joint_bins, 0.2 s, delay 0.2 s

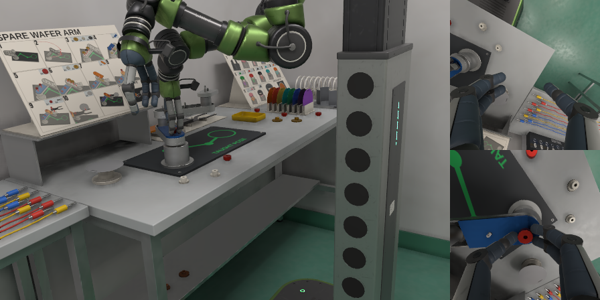R joints -65 30 57 -39 -93 -81, 371 250 113, -1 1 -100, -83 56 1, 21, tips 0 -20 145, 12 18 146, -12 18 146. L joints 40 -14 131 -38 -100 -121, 263 459 230, 0 0 -100, -36 93 0, 62, tips 0 40 146, 12 -39 146, -12 -39 147. Torso joints 816. Base. Camera -429 1112 403, 56 -77 -30, -82 -57 -6

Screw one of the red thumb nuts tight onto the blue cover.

135 115 147 161 168 48 40 128 128 128 128 128 128 128 128 128 128 128 128 128 128 128 127 128 128 128 128 128 128 128 128 128 128 128 128 128
